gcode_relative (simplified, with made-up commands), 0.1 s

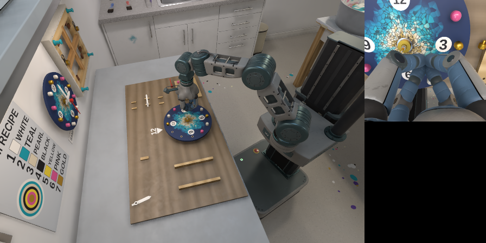R 454 -310 102, 0 0 -100, -89 -46 0, 3, tips 0 -11 159, 11 0 159, 0 11 159, -10 0 159. Base. Camera 786 300 839, -27 -57 -77, -87 50 -6

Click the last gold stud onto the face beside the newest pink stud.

G91 G1 X-6.1 Y-21.1 Z-2.9 A0.0 B0.0 C0.0 S0.0
